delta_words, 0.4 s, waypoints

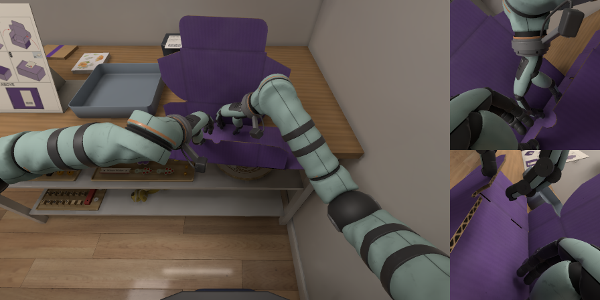R 10 427 410, -6 99 13, -86 -11 49, 31, tips 14 17 104, 18 61 105, 4 61 106. L -51 369 323, 9 96 26, -37 28 -89, 16, tips 11 -32 102, 18 -61 105, 4 -61 105. Base. Head 0 40. Camera 1285, 0 79 61, 100 0 0

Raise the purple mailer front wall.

R down 8 tipaway 0 open 6t505494501i500500500m500500500 L left 18 up 20 near 28 tipaway 3 cw 13 tipright 2 open 12t502513503i500500500m500500500 B499500500
